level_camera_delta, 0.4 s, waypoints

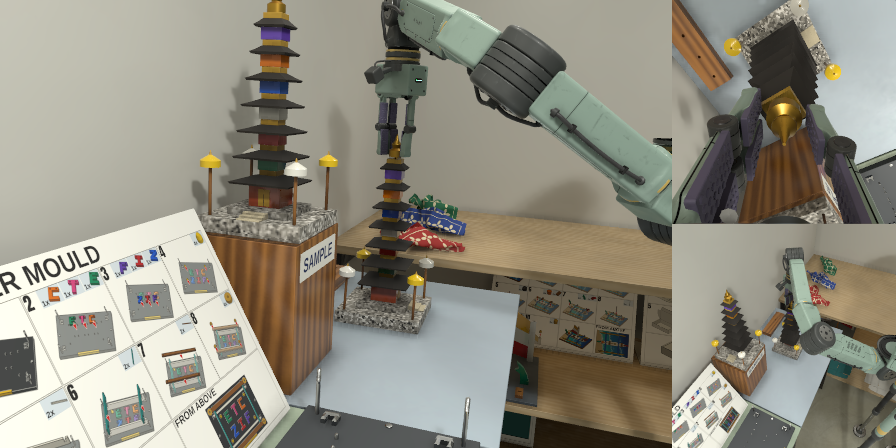R 118 93 1156, 0 100 0, 66 0 -75, 34. Base. Camera 427, 1 21 98, 100 -5 0

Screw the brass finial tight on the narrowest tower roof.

R500499499500495500487 B500500500
